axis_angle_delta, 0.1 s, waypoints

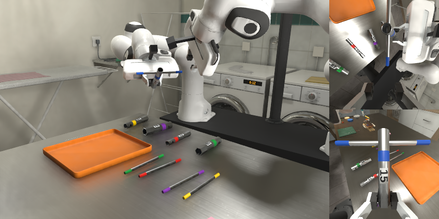R 558 -191 1031, 50 67 -54, 80 -60 0, 21. L 548 -41 1115, -23 -56 -80, -47 -65 59, 36. Camera 1345 492 1244, -75 -60 -29, -63 78 1

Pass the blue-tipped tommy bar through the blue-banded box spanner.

right position: 0.6 -0.1 -0.3; rotation: 0.69 -0.49 -0.53 0.1; gripper: 0.1
left position: -2.5 8.0 -0.6; rotation: 0.92 0.33 -0.22 0.4; gripper: 3.7
